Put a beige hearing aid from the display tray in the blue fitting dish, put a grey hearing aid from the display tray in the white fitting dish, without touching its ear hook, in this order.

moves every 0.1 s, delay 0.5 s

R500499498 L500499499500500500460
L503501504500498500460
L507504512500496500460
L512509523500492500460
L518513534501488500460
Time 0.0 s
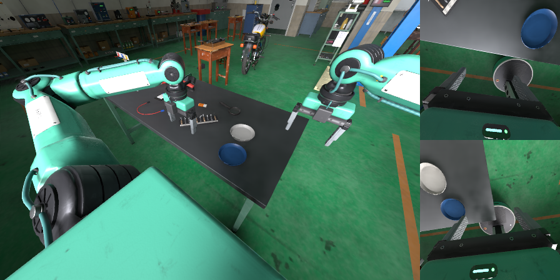C546 R583582332499600500577500436110e629532251 L475592358500600500577499437110e385552342

L522515540501486500474
L523516543500485500500e530480521
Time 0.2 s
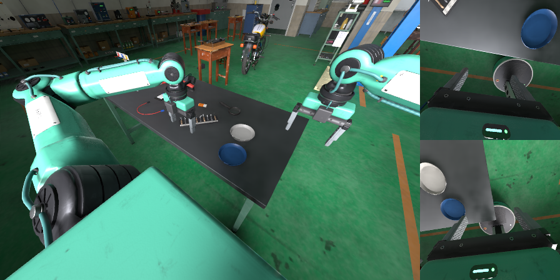C546 R583582332499600500577500436110e629532251 L476593359500600499578499437078e385551343

L523516544501485500500
L523516544501485500500
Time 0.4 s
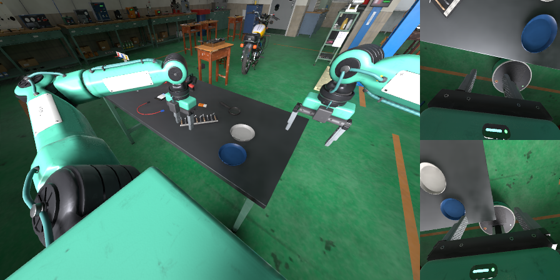C546 R583582332500600500577500436110e629532251 L479595366500600499583499444029e388549345

L523517544501485499500
R500499499 L523516544501485499500
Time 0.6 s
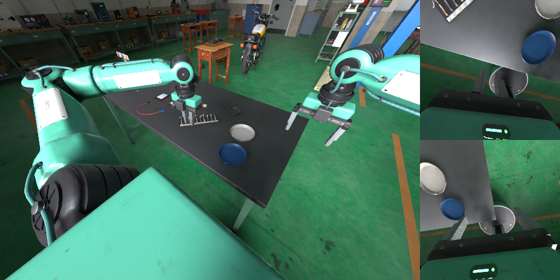C546 R583582332500600500577500436110e629532251 L483598373500600499587500451014e393546349

L523517545501485500500e542492519
L523517544501484500500
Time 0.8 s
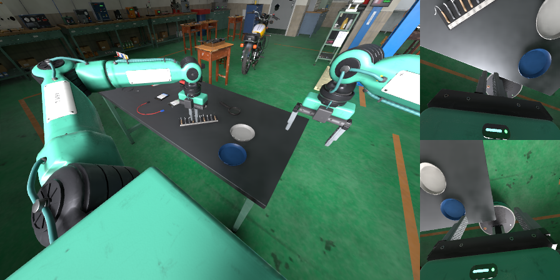C546 R583582331500600500577500436110e629532251 L489603385500600499593500464014e400542353

L524518544502484500500
L523520543501485500500
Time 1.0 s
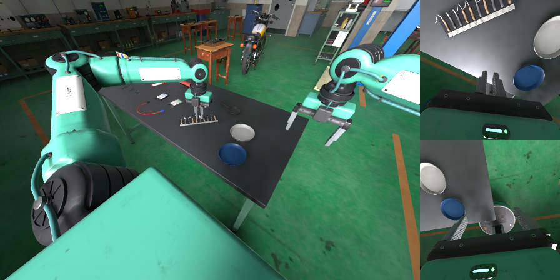C546 R582582331500600500577500436110e629532251 L493606393500600499596500472014e408540357

L521522540501485499500
L519524537501486500500e545513511
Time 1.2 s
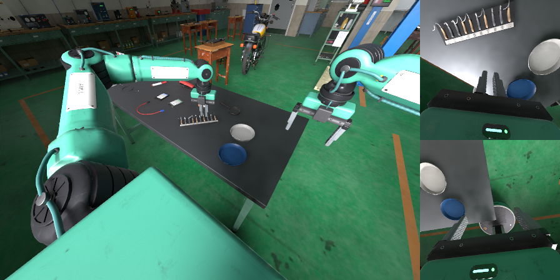C546 R582582332500600500577500436110e629532251 L498610402500600499599500483014e417538361

L514523527501489500500
L509518515502493500500
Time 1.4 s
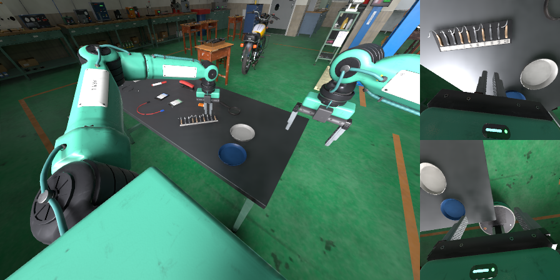C546 R582582332500600500577500436110e629532251 L503614412499600499600501495014e426539365

L503511506502496499500
L501503501
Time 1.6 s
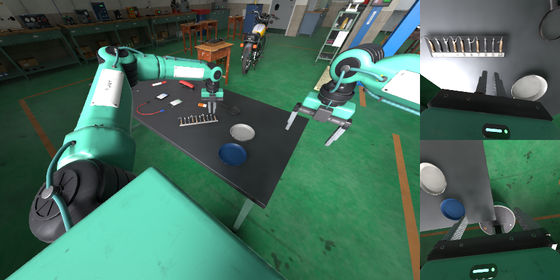C546 R582582331500600500577500436110e629531251 L508619421500600499600500506014e435541368

hold
hold
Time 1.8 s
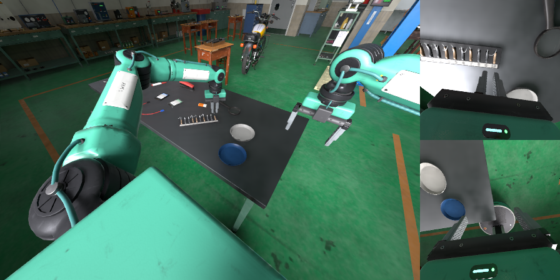C546 R582582331500600500577500436110e628531250 L511624428499600499599501515014e443544369

hold
hold
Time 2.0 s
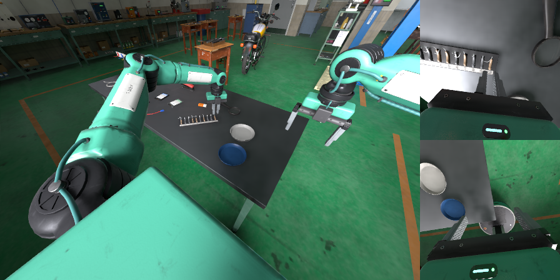C546 R582582331499600500577500436110e628531250 L512627430500600500598500518014e445546370

hold
hold
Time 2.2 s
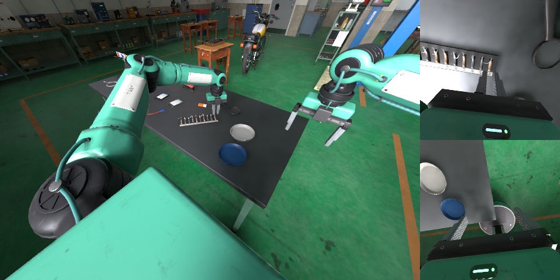C546 R582582331500600500577500436110e629531251 L512628430500600500598500519014e445546370

hold
L500498498
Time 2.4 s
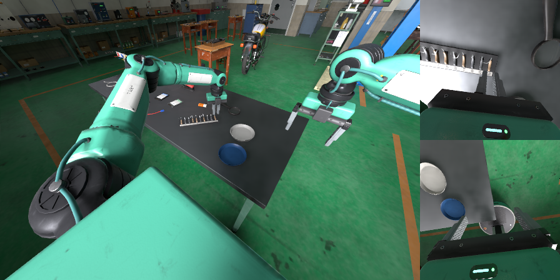C546 R582582331499600500577500436110e629532250 L512628430500600500598500519014e445546370

L499497497
hold
L500498498
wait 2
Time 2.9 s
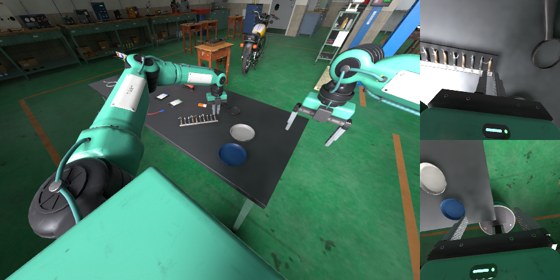C546 R582582331499600500577500436110e629532251 L512627430500600500598500519014e445546370

L499506499
L498514500
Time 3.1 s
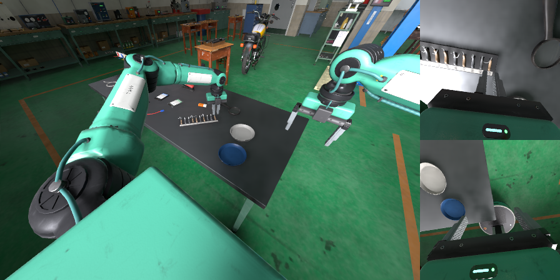C546 R582582331499600500577500436110e629532251 L512627430500600500598500519014e445546370

L498518499
L499516499
L500513499500500500500
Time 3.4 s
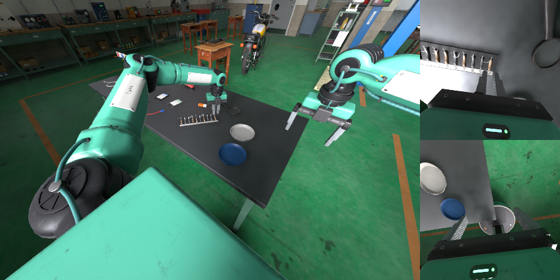C546 R582582331499600500577500436110e629532251 L512627430500600501598500519014e445546370

L501509498e508505501
L500504498e507502501
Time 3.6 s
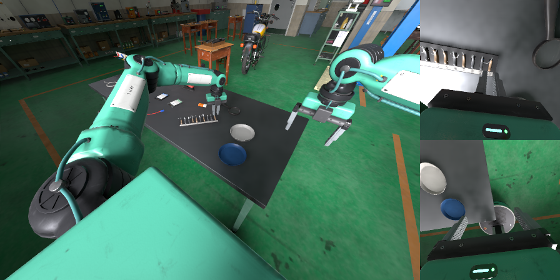C546 R582582331499600500577500436110e629532251 L512631430500600500598500519014e445548370

hold
hold
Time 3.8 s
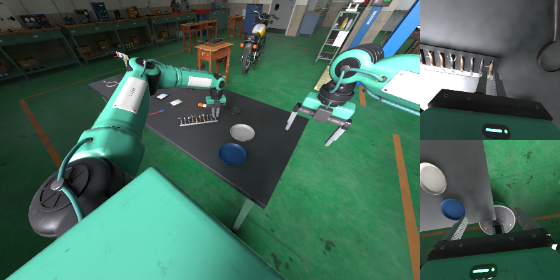C546 R582582331499600500577500436110e629532250 L511635430500600500598500519014e446550370

hold
hold
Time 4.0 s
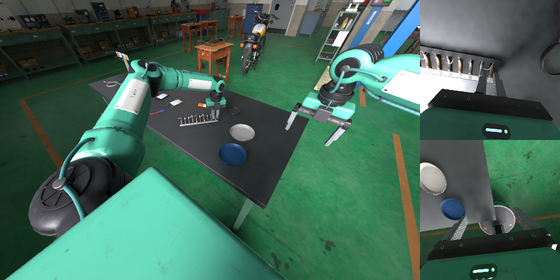C546 R582582331499600500577500436110e629531250 L512637430500600500598500519014e446550370

L501499498500500500497
hold
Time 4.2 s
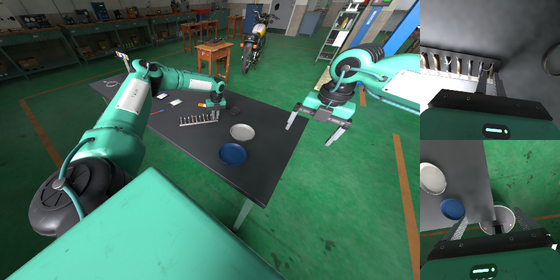C546 R582582331499600500577500436110e629531251 L512637430500600500598500519014e447550371

hold
L499498499
hold
L500498499500500500497
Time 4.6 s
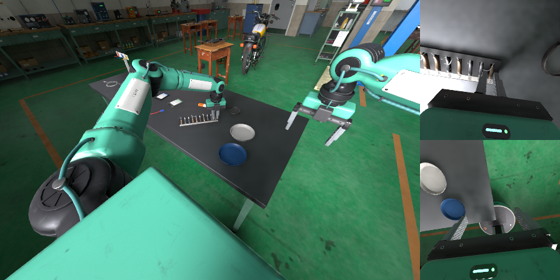C546 R582582331499600500577500436110e629531251 L512637430500600500598500519014e447550370

hold
L500499498500500500497
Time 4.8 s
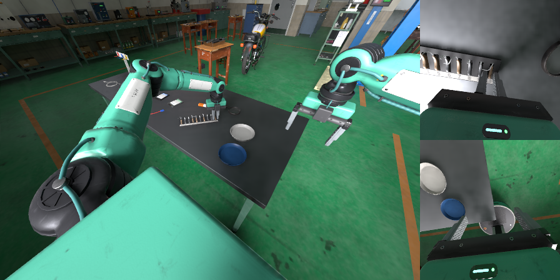C546 R582582331499600500577500436110e629531251 L512637430500600500598500519014e447550371

hold
hold
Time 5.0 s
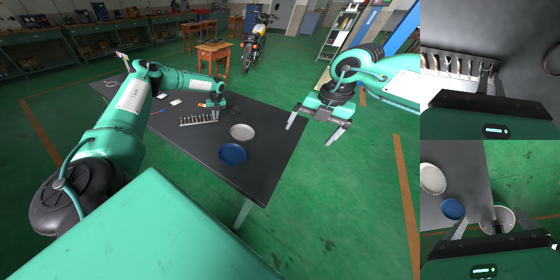C546 R582582331499600500577500436110e629531251 L512637430500600500598500519011e447550371

L500495499
L500489499
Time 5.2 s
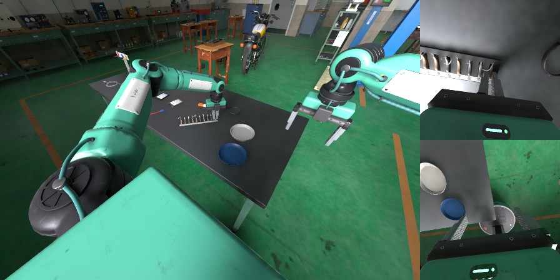C546 R582582331499600500577500436110e629531251 L512637430500600500598500519008e447550371

L500478498
L501468496
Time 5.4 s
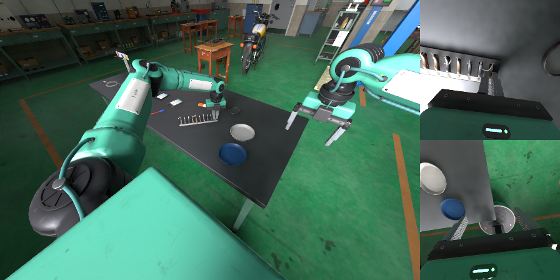C546 R582582331499600500577500436110e629531251 L512637430500600500598500519007e447550371

L504466486
L508473469e489482496
L511483456e489483496
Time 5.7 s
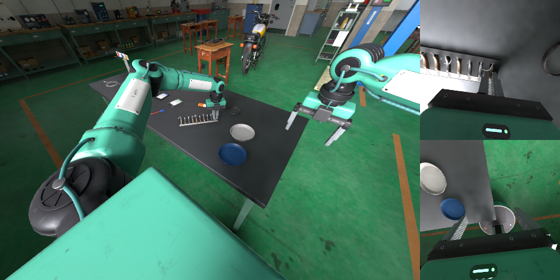C546 R582582331499600500577500436110e629531250 L512636430500600500598500519007e446550370

L513492451e490489496
L513498449e492493497
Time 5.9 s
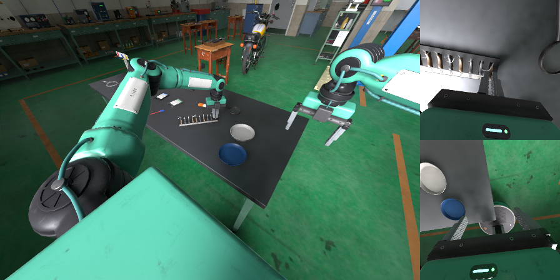C546 R582582331499600500577500436110e629531250 L512631430500600500598500519007e444547370

L513499448e496494498
L513499448
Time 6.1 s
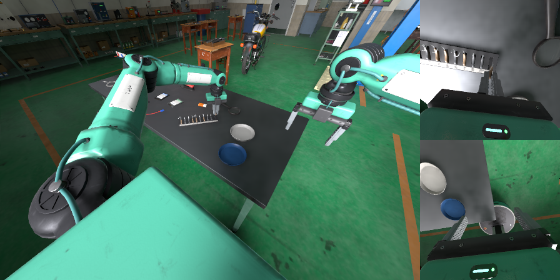C546 R582582331499600500577500436110e629531250 L513624426500600500598500519007e441543369

L514499449e499506501
L514498449
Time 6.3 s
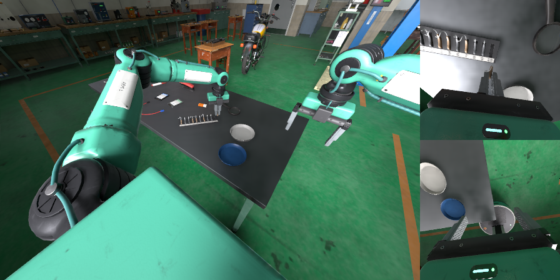C546 R582582331499600500577500436110e629532251 L515622416500600500598500518007e438540368

L513499449
L514499449
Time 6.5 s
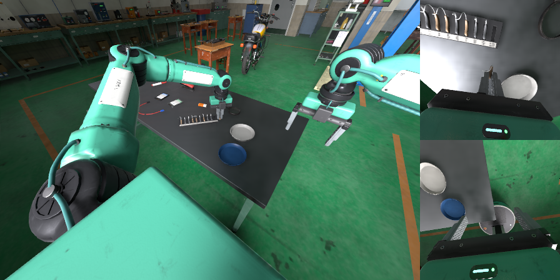C546 R582582331499600500577500436110e629532251 L518622405500600500598500519007e437538368

L514500449
L513503451e517495502
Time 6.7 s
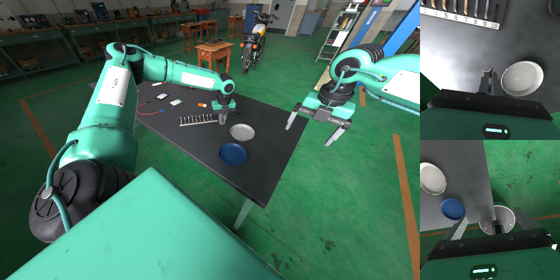C546 R582582332499600500577500436110e629531251 L521622394500600501598500519007e436539368

L512508455e519498503
L509512465499500499500e516503503
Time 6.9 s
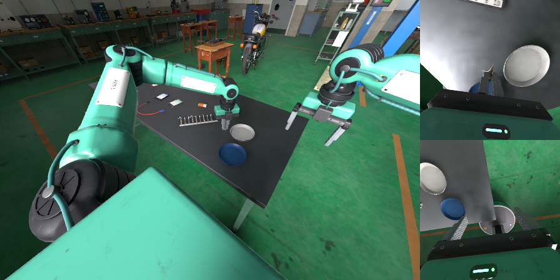C546 R582582332499600500577500436110e629532251 L524622383500600500598500519007e437539368

L505514480e513505502
L501512491
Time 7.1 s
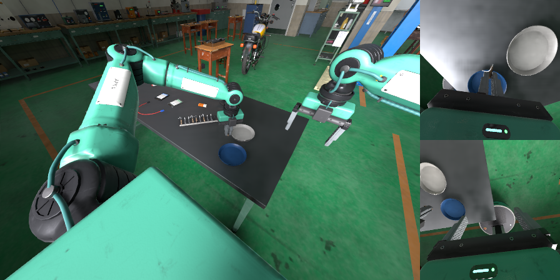C546 R582582332499600500577500436110e629532251 L527622369500600500598500519007e439538368

hold
L500500499
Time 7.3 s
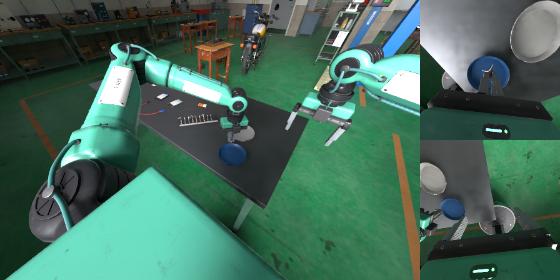C546 R582582332499600500577500436110e629531251 L529623362500600501598500519007e443537369

hold
hold
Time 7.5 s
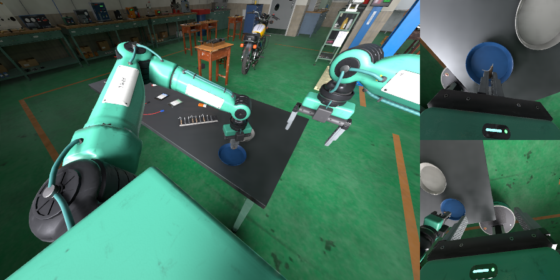C546 R582582332499600500577500436110e628532251 L531627355500600500598500519007e445538369

hold
hold
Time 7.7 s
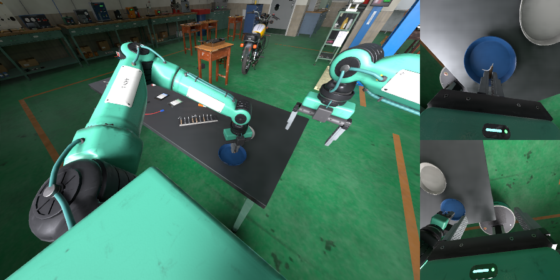C546 R582582332499600500577500436110e628531251 L531628354500600500598500519007e446539369

L500507499
L500515499
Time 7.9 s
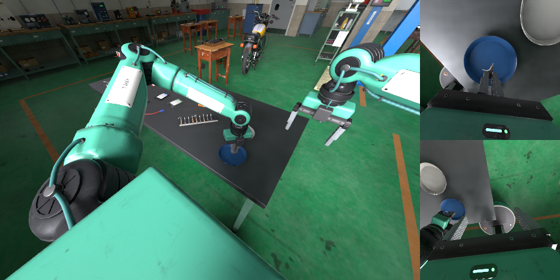C546 R582582332499600500577500436110e628531251 L531628354501600500598500519007e446539369

L500517499
L500515498
L500511498
L500507498
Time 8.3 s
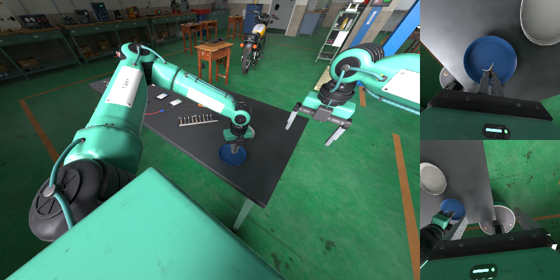C546 R582582332499600500577500436110e628531251 L531629354501600500598499519007e446539369

L500503499
hold
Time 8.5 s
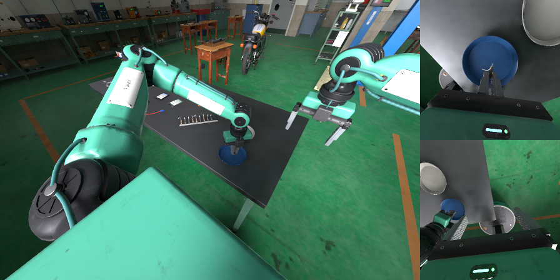C546 R582582332499600500577500436110e628531251 L531633355501600500598500519007e447541370

hold
hold
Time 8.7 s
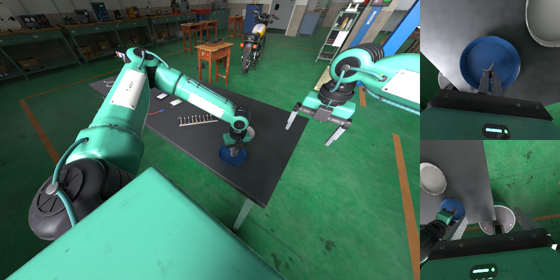C546 R582582332499600500577500436110e628531251 L531636354500600500598500519007e448543370

hold
L500500499
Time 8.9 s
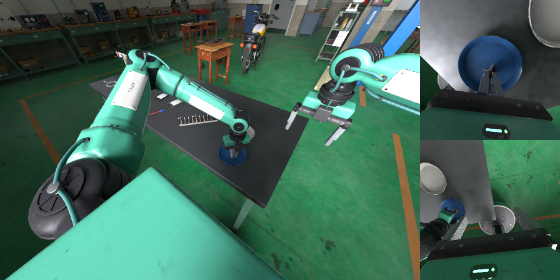C546 R582582332499600500577500436110e628531251 L531638354500600500598500519007e448543370

hold
hold
L500500499500500500507
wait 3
R500499498
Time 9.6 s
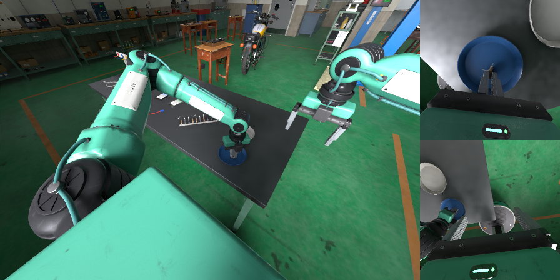C546 R582582332499600500577500436110e628531251 L531638355501600500598500519007e448544370

hold
hold
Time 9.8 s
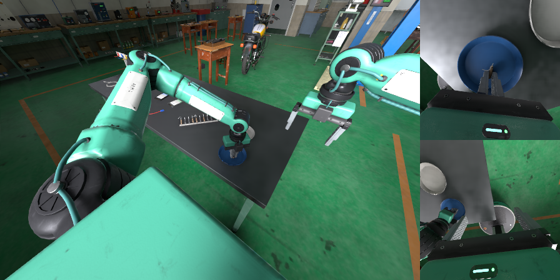C546 R582582332499600500577500436110e628531251 L531638355501600499598500519014e448544370

L500492499
L500483499
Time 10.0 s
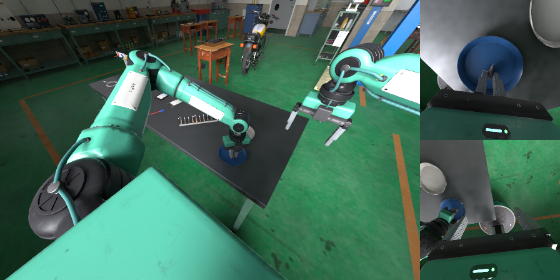C546 R582582332499600500577500436110e628531251 L531638355501600500598500519014e448544370

L499471502e496485497
L496465508
L490470523501500500500
L484481537
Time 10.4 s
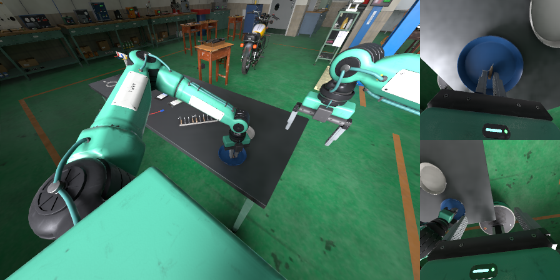C546 R582582332499600500577500436110e628531251 L531638355500600499598500519014e448543370

L481490544
L480496546
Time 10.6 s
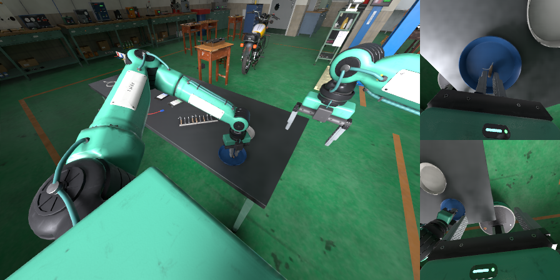C546 R582582332499600500577500436110e628531251 L531633355501600499598499519014e446540369

L480499545e488505498
L480499545501500501500e491502498
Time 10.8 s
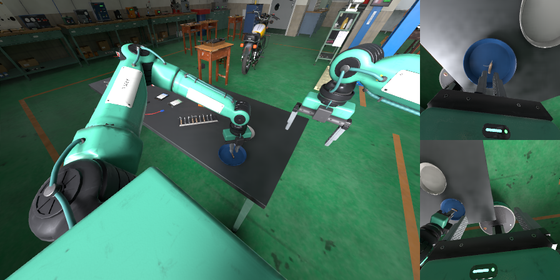C546 R582582332499600500577500436110e628532251 L530626358501600500598499518014e442538369

L480499546e493504499
L480499546e496505500
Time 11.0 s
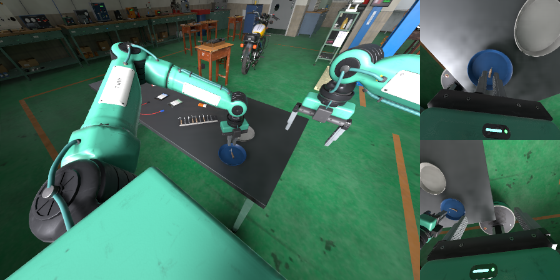C546 R582582332499600500577500436110e629532251 L525622369501600500598499518014e436539368

L479499546e497505500
L479499546e500506501
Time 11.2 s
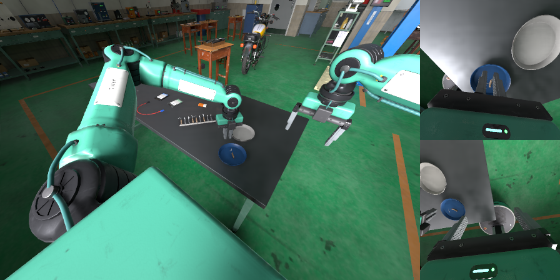C546 R582582332499600500577500436110e629532251 L522622377501600500598499518014e432540367

L480499545e504506502
L481499544e507506503
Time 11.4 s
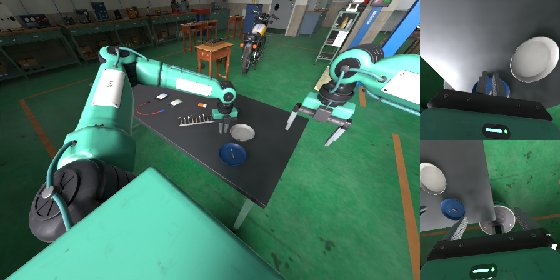C546 R582582332499600500577500436110e629531251 L517622387501600500598499518014e430540367

L482501541e510507504
L484505537e512507504
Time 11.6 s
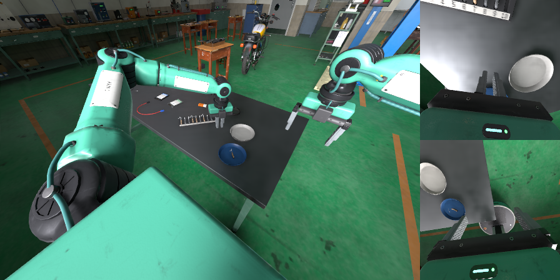C546 R582582332499600500577500436110e629532251 L513622398501600500598499518014e429542366

L489508525
L494510513
